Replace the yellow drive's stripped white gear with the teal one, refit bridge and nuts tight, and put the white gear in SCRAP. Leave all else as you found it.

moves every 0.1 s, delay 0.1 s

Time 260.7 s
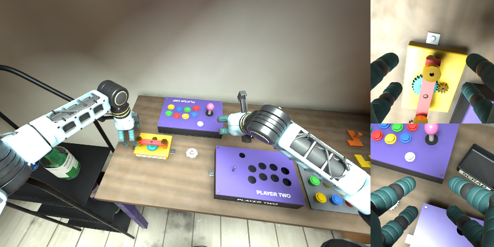C551 R539617344489575565599500517032t519475631i519524631m481524631r481476631e604596264 L447642351502600508479493597069t518543631i519458631m481457631r481543631e405578280 E493550

R488509498500495500500 L507482484508436489500
R481516498500493500500 L509483484508435487500
R474522497501492500500 L511484484507434485500
R466528497501492500500e483514504 L513484485507433483500
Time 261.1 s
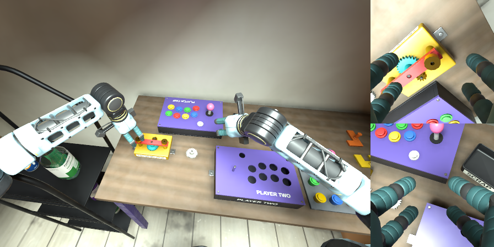C551 R535620344486576564598500522032t519475631i519524631m481524631r481476631e602599265 L449636347504598519421491561069t518543631i519458631m481457631r481543631e399580275 E493550

R460533496501491500500 L514484486507432481500
R457536496501491501500 L515484487506432478500
R456537496501491501500 L515484488506433476500
R459534495501491501500 L515484489506433474500
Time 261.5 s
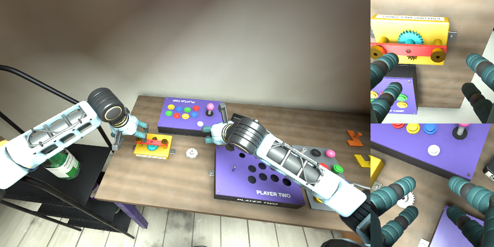C551 R523631343480575563595500531032t519475631i519524631m481524631r481476631e595604266 L454631343506595530401509492069t518543631i519458631m481457631r481543631e397584270 E493550

R463530495501491500500 L515483491506434472500e501516488
R470525496501491500500 L514483492505435470500
R477519497501492501500 L512482492505436469500
R485512498501494501500 L511482493504437467500
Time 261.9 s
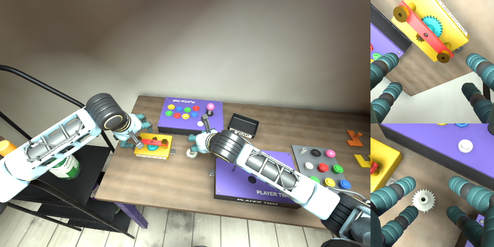C551 R511640342474574561592500539032t519475631i519524631m481524631r481476631e589608266 L458626340509591541436536433069t518543631i519458631m481457631r481543631e398590267 E493550

L509481493504438466500
L506480494504439464500
L504480493504441463500
L502481493504443462500
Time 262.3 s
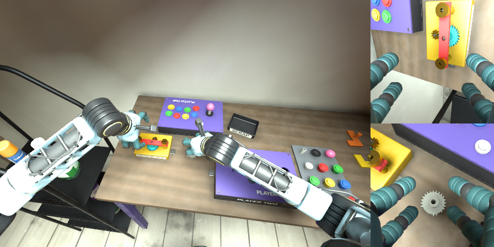C551 R508642342471574561590500543032t519475631i519524631m481524631r481476631e588608266 L461620339511586551506550414069t518543631i519458631m481457631r481543631e401597262 E493550

L501481492503445461500
L499482491503448460500
L498482490502450460500e517525477
L497483488502452460500
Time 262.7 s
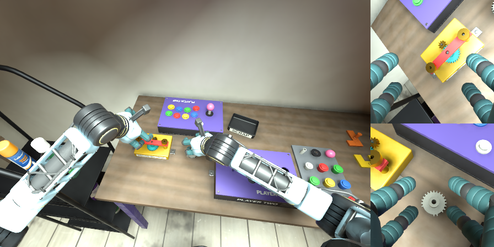C551 R508642342471574561590500543032t519475631i519524631m481524631r481476631e588608266 L461614337513579560571535439069t518543631i519457631m481457631r481543631e406606255 E493550

L496484488502456462500
L497489491501468472500
L498494494
hold
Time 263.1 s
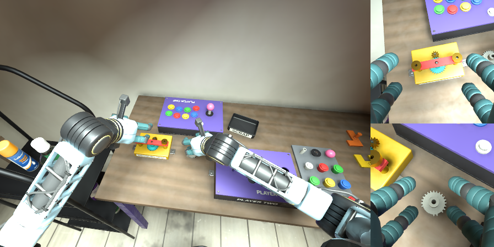C551 R508642342471574561590500543032t519475631i519524631m481524631r481476631e588608266 L460609334514573567597503476069t518543631i519457631m481457631r481543631e411612249 E493550

hold
hold
hold
hold
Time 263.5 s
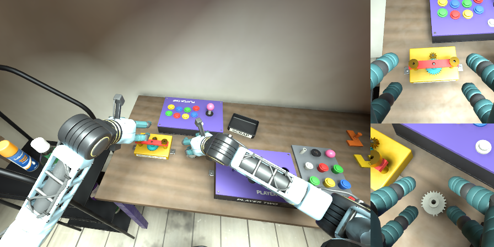C551 R508642342471574561590500543032t519475631i519524631m481524631r481476631e588608266 L460609334513573567598500480069t518543631i519457631m481457631r481543631e412612248 E493550

hold
hold
L501500499
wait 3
R500507500
R499516502
R498526505500501501500e495503499
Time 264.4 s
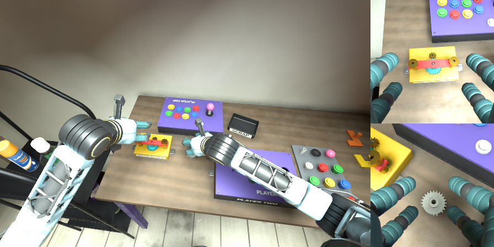C551 R508643342471574561590500543032t519475631i519524631m481524631r481476631e588609266 L460609334513573567598500480069t518543631i519457631m481457631r481543631e412612248 E493550

R498533507
R497536508
R497535508
R497528507
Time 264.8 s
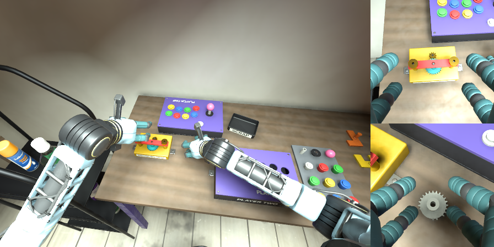C551 R507653345471574561591501542032t519475631i519524631m481524631r481476631e585610266 L460609334513573567598500480069t518543631i519457631m481457631r481543631e412612248 E493550

R497521507500501500500
R497514505
R498510504t500506500i500495500m500495500r500506500
R498506502500499500500
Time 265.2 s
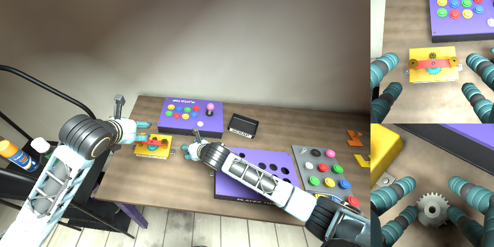C551 R507660347471574561591501542032t519476631i519524631m481524631r481476631e582612266 L460609334513573567598500480069t518543631i519457631m481457631r481543631e412612248 E493550

R499503500501498499500t500506500i500495500r500506500
Rt500505500i500495500m500496500r500506500
Ri500495500m500496500
Ri500499500m500499500r500502500
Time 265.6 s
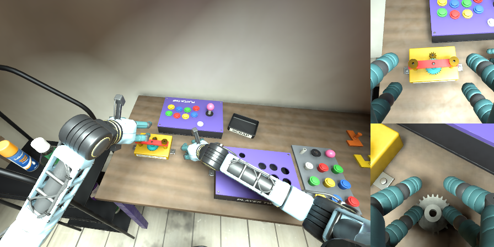C551 R506662347471574561590500543018t519483631i519518631m481518631r481483631e581612266 L460609334513573567598500480069t518543631i519457631m481457631r481543631e412612248 E493550

Rt500507498i500491497m500492498r500509497
Rt500501500i500499500m500497500r500501500
Rt500499500m500497500
Ri500502501m500497500
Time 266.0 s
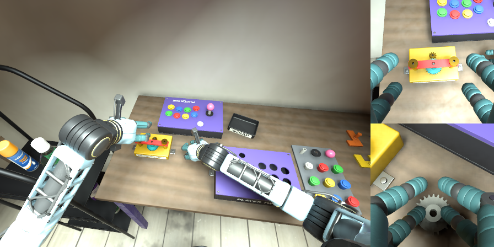C551 R506662347471574561590500543010t519487631i519513630m481517631r481485631e581612266 L460609334513573567598500480069t518543631i519457631m481457631r481543631e412612248 E493550

Rm500496500r500501499
R500498499r500502499
R500494499
R500489499m500497499r500503499
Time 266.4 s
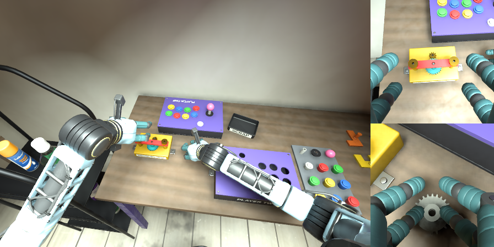C551 R506661347471574561590500543013t519485631i519515631m481516632r481483632e582612266 L460609334513573567598500480069t518543631i519457631m481457631r481543631e412612248 E493550

R501482500
R501476500r500504499e506494507
R500473499m500497499
R500474499
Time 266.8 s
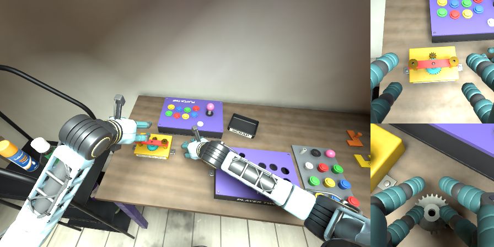C551 R506656348471574561590500543013t519485631i519515631m481515632r481483632e583610267 L460609334513573567598500480069t518543631i519457631m481457631r481543631e412612248 E493550

R500481499r500504498
Rm500496498r500505498
hold
hold
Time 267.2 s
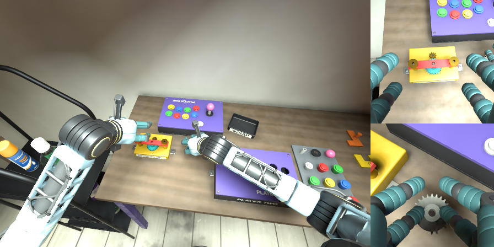C551 R506650347471574561590500543013t519485631i519515631m481516631r481484631e584609268 L460609334513573567598500480069t518543631i519457631m481457631r481543631e412612248 E493550

hold
Rr500505498
R501498499
R503492500r500506499
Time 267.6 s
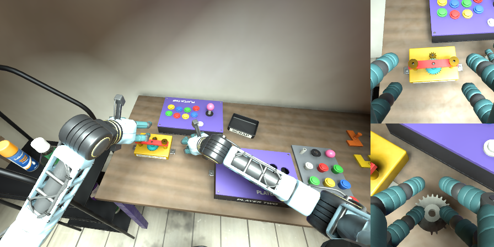C551 R506650347471574561590500543013t519485631i519515631m481516631r481484631e584609268 L460609334513573567598500480069t518543631i519457631m481457631r481543631e412612248 E493550

R506483501499501500500m500495499
R511473503499505500500
R518466505499508500500
R533465509499511499500r500506498e514490506
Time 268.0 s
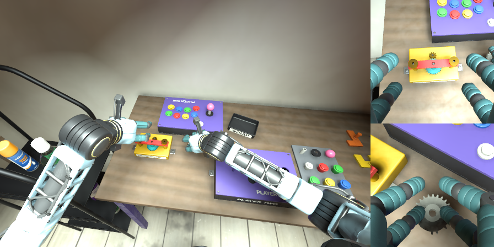C551 R508645348472574561591501541013t519485631i519515631m481516631r481485632e585608269 L460609334513573567598500480069t518543631i519457631m481457631r481543631e412612248 E493550

R547469514498513499500m500494498e522486504
R560477518498514499500e528483500
R569485521499515499500e530482495
R574492522500515499500e531482491
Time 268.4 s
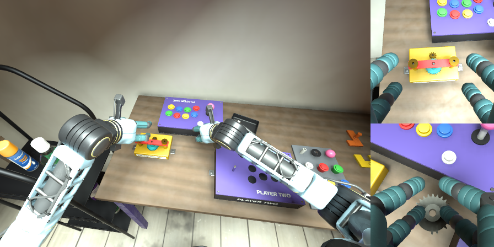C551 R523636353481575563596501528013t519485631i519515631m481516631r481485632e593603269 L460609334514573567598500480069t518543631i519457631m481457631r481543631e412612248 E493550

R576496522500515499500e530482490
R575498521500515500500m500493497r500506497e527482490
R571498520501515500500e522484491
R564499518501515500500e517487492
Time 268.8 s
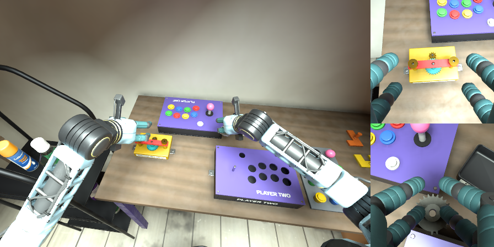C551 R546635360491576565599501513013t519485631i519515631m481515631r481485631e602598266 L460609334513573567598500480069t518543631i519457631m481457631r481543631e412612248 E493550

R555499515502515499500e512490494
R545499512502514499500r500507498
R534499509502513499500
R521499505m500494498
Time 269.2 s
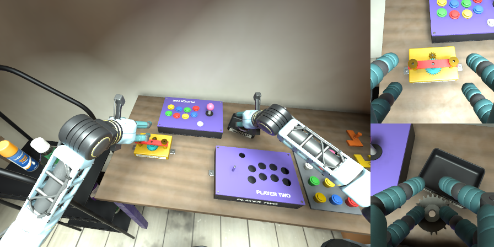C551 R564635365502575567600500497013t519485631i519515631m481515631r481484631e605595264 L460609334513573567598500480069t518543631i519457631m481457631r481543631e412612248 E493550

R511499502501506500500
hold
Rr500508497
hold
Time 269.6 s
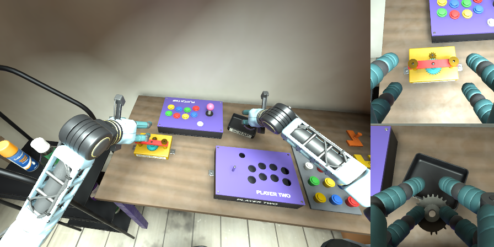C551 R568635366506574567600500491013t519485631i519515631m481515631r481484631e605595264 L460609334513573567598500480069t518543631i519457631m481457631r481543631e412612248 E493550

hold
R500504506m500493499r500508498
R501509513
R503516523r500508498
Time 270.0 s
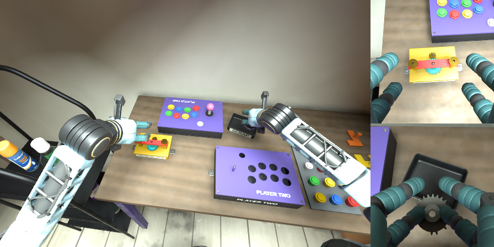C551 R568636367506574567600500490013t519485631i519515631m481516631r481485631e604596265 L460609334513573567598500480069t518543631i519457631m481457631r481543631e412612248 E493550

R504523531
R505530537
R505537538m500492497
R504541531r500508497
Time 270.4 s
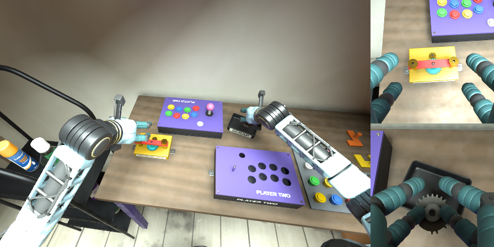C551 R570643377506574567600500490013t519485631i519515631m481516632r481485631e597599271 L460609334513573567598500480069t518543631i519457631m481457631r481543631e412612248 E493550

R503541521
R501537511
R501530504m500492497
R500521500
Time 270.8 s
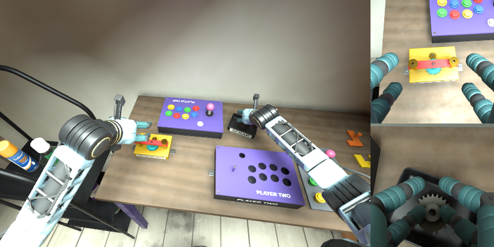C551 R571656384506574567600500490013t519485631i519515631m481515632r481485631e590602275 L460609334513573567598500480069t518543631i519457631m481457631r481543631e412612248 E493550

R499514499m500492496e496501503
R500508499r500509497e498500503
R500504499t500494500i500506500m500498497r500503497
Rt500491500i500510500m500504497r500498497
